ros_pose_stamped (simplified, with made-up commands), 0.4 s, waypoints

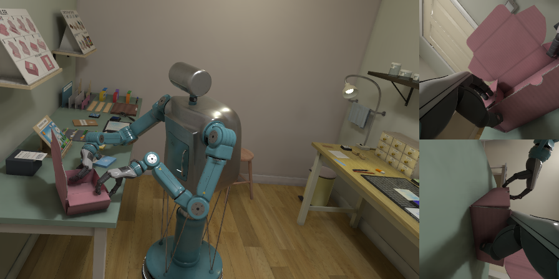R 599 -107 830, 74 9 -67, -4 100 9, 3, tips 18 37 123, 18 55 122, 4 56 124. L 530 108 870, 52 2 -85, -84 -15 -52, 43, tips 16 -16 124, 21 -74 125, 4 -74 124. Base. Camera 914 1224 1570, -58 -74 -34, -81 56 16
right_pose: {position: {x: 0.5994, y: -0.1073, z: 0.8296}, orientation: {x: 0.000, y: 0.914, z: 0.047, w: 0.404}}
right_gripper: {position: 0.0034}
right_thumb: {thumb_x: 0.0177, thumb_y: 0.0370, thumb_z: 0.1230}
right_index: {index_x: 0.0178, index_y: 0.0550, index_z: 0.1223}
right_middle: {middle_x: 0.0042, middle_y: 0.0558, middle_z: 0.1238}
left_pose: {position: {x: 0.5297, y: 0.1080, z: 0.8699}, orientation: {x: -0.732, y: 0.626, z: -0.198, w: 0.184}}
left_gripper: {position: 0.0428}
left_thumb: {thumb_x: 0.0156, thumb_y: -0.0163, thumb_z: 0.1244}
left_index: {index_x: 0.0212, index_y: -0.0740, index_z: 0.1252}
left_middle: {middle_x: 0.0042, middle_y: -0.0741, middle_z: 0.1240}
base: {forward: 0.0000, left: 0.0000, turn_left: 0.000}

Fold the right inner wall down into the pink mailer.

right_pose: {position: {x: 0.6009, y: -0.1081, z: 0.8106}, orientation: {x: 0.022, y: 0.906, z: -0.011, w: 0.422}}
right_gripper: {position: 0.0006}
right_thumb: {thumb_x: 0.0197, thumb_y: 0.0697, thumb_z: 0.1070}
right_index: {index_x: 0.0195, index_y: 0.0404, index_z: 0.1151}
right_middle: {middle_x: 0.0046, middle_y: 0.0478, middle_z: 0.1192}
left_pose: {position: {x: 0.5319, y: 0.1079, z: 0.8593}, orientation: {x: -0.736, y: 0.627, z: -0.185, w: 0.176}}
left_gripper: {position: 0.0277}
left_thumb: {thumb_x: 0.0153, thumb_y: -0.0184, thumb_z: 0.1242}
left_index: {index_x: 0.0212, index_y: -0.0750, index_z: 0.1264}
left_middle: {middle_x: 0.0042, middle_y: -0.0671, middle_z: 0.1240}
base: {forward: 0.0000, left: -0.0002, turn_left: -0.001}
